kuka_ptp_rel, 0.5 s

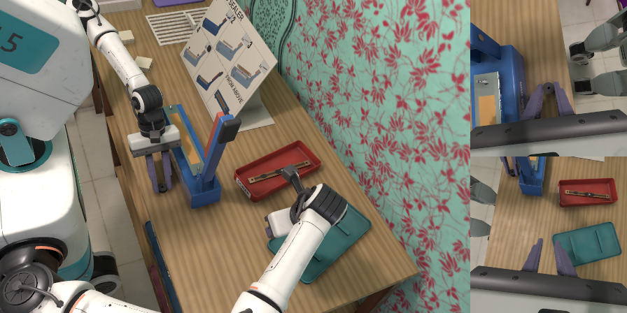R joints 104 42 -94 78 -63 84 -54, 539 -177 164, 0 38 -93, 100 0 0, 29. L joints 101 56 -113 129 -88 54 -18, 346 120 18, 2 -37 -93, -100 -4 0, 26. Torso joints 303. Base. Camera 183 -594 1028, 30 57 -76, 93 -36 10

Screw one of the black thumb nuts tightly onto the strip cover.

L: PTP_REL {A1 4.28, A2 1.10, A3 4.14, A4 0.81, A5 6.71, A6 4.83, A7 -0.69}
L: GRIP(0.4)
